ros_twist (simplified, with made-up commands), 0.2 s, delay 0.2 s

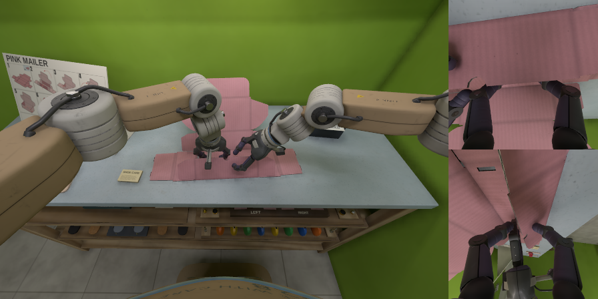R 459 -40 51, 17 56 -81, -99 10 -13, 32, tips 0 -25 146, 0 24 146. L 492 39 18, 28 0 -96, 2 100 1, 41, tips 0 29 146, 0 -29 145. Base. Head 0 50. Camera 98 -1 531, 64 0 -77, 0 -100 0

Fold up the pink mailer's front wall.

right_twist: {linear: {x: -0.102, y: -0.035, z: 0.084}, angular: {x: 0.09, y: -0.30, z: -0.18}}
right_gripper: {position: 0.028}
right_thumb: {thumb_x: 0.000, thumb_y: 0.000, thumb_z: 0.000}
right_index: {index_x: 0.000, index_y: 0.006, index_z: 0.007}
left_twist: {linear: {x: 0.000, y: 0.000, z: 0.000}, angular: {x: 0.00, y: 0.00, z: 0.00}}
left_gripper: {position: 0.074}
left_thumb: {thumb_x: 0.000, thumb_y: 0.009, thumb_z: 0.000}
left_index: {index_x: 0.000, index_y: -0.006, index_z: 0.001}
cmd_vel: {linear: {x: 0.000, y: 0.000}, angular: {z: 0.00}}
head: {pan: 0.00, tilt: 0.00}
